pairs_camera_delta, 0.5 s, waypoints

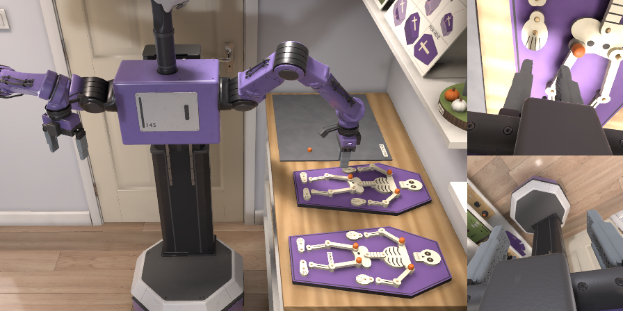R -481 -15 1489, 1 81 59, -93 -21 31, 94. L 383 19 1786, 1 81 59, 0 59 -81, 30. Base. Camera 1146, -1 -81 -59

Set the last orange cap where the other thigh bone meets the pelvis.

R: position x=+0 y=+0 z=+0 | L: position x=-87 y=-71 z=+132 rotation rx=+0.1 ry=-0.1 rz=+0.1 | base forward=+0 left=+0 turn_left=+0.0
